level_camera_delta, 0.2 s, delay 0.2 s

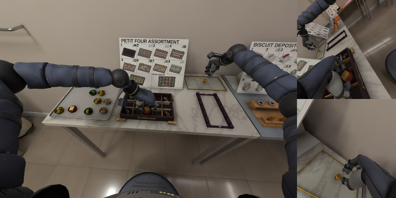R 404 413 596, 0 100 1, 7 -1 100, 14, tips 15 32 124, 24 62 125, 7 61 125, -10 40 66, -21 39 59. L -7 442 321, 0 100 1, -100 0 -5, 24, tips 16 -20 106, 17 -74 108, 6 -45 64, -10 -42 57, -22 -41 52. Base. Head 2 48. Camera 489, 0 74 67, 100 0 0

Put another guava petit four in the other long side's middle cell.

R499500500500500500499t500500500i501500500m500500500r500500500l500500500 L500508500500500499485t500498500i501504499m500500500r500500500l500500500
